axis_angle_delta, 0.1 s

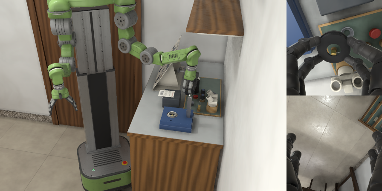R 369 -266 125, 0 0 -100, 0 100 0, 126, tips 18 -74 147, 18 74 147, -18 74 147, -18 -74 147. L 433 507 145, 0 0 -100, -70 71 0, 42, tips 19 28 146, 18 -30 146, -18 -28 146, -18 27 146. Base. Camera 1900 -241 1155, -80 24 -54, 30 95 -1

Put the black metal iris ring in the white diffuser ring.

right position: 0.3 -0.3 -0.2; rotation: 0.73 0.67 0.15 0.3
left position: 0.3 -0.3 0.0; rotation: 0.75 0.66 -0.04 0.3; gripper: 2.7; thumb: 0.0 -1.5 -0.5; index: 0.1 2.4 -0.7; middle: 0.1 2.3 -0.8; ring: 0.1 -2.2 -0.7
base: 2.8 -4.6 0.0
